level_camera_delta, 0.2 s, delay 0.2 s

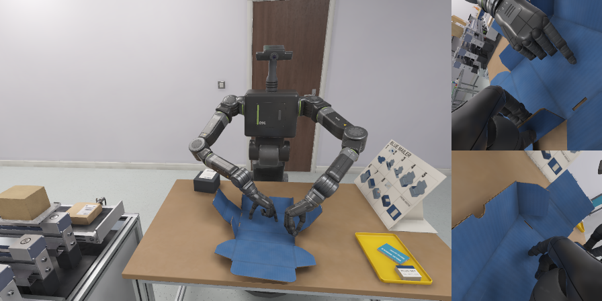R 155 714 930, -1 99 -15, 98 -1 -18, 72, tips 16 -14 122, 17 103 125, 6 44 74, -10 40 66, -22 39 60. L 253 672 790, -6 95 -31, 98 0 -19, 0, tips 14 -39 124, 24 -51 126, 4 -51 125, -12 -47 122, -28 -49 109. Base. Camera 727, -1 37 93, 100 3 0

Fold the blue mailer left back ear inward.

R495514503501501501485t502506501i500488503m500500500r500499500l501500499 L506499532483500503500t504474488i496516492m501509495r500499500l500499500 B500500500
